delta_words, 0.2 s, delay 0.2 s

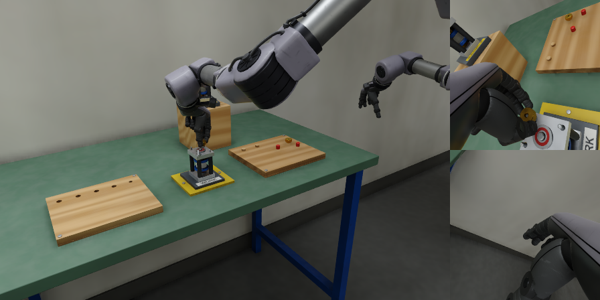R 570 420 1343, 20 97 11, -17 -7 98, 96, tips 15 -12 123, 26 105 124, 5 106 125, -16 106 122, -40 102 103. L -80 394 990, -2 100 -1, -25 -1 -97, 17, tips 15 -31 124, 22 -63 125, 5 -63 125, -12 -42 56, -28 -39 51. Base. Camera 1365, -1 40 92, 100 3 0

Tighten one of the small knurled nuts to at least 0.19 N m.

R right 0t500500500i500500500r500500500 L left 1 near 1 cw 42 tipright 1 close 15t502484495i499510497m500508497r500501500l500500501 B500500500
